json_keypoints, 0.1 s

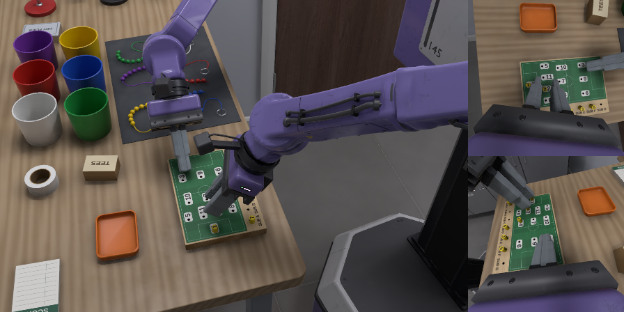R 573 -134 34, 14 78 -61, 99 -16 1, 0. L 558 -21 51, 45 -21 -87, -42 -91 0, 21. Camera 738 522 773, -25 -63 -73, -92 39 -2
{"right": {"points": [556.7, -227.7, 108.0, 563.1, -132.9, 34.1, 582.8, -136.1, 34.4]}, "left": {"points": [503.1, 4.4, 154.7, 549.0, -39.6, 50.9, 566.2, -2.6, 50.8]}}

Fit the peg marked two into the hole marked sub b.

{"right": {"points": [557.5, -227.1, 97.7, 562.8, -133.4, 22.3, 582.6, -136.7, 22.3]}, "left": {"points": [504.1, 3.2, 139.5, 550.3, -40.4, 35.6, 567.2, -3.2, 35.6]}}
